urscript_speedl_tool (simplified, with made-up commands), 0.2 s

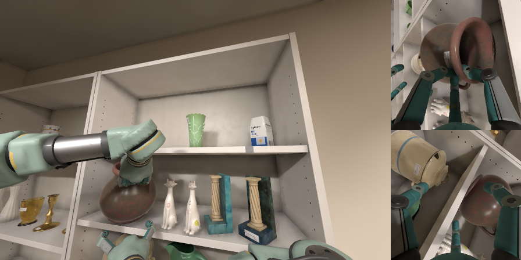R -199 245 440, -47 14 87, -7 -99 12, 116, tips 0 -66 147, 57 33 147, -57 33 147. L -210 73 471, -40 48 78, -22 -88 42, 5, tips 0 16 146, 5 -7 143, -5 -6 142. Camera 226, 0 -21 98, 100 0 0

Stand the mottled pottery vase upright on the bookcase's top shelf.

right: speedl(in_tool([-0.015, 0.018, 0.126, 0.02, 0.02, -0.01]), a=5)
right: rq_move(47)
right: set_thumb([0.000, 0.000, 0.000])
right: set_index([0.000, 0.000, 0.000])
right: set_middle([0.000, 0.000, 0.000])
left: speedl(in_tool([0.000, 0.000, 0.000, 0.00, 0.00, 0.00]), a=5)
left: rq_move(243)
left: set_thumb([0.000, 0.000, 0.000])
left: set_index([0.000, 0.000, 0.000])
left: set_middle([0.000, 0.000, 0.000])
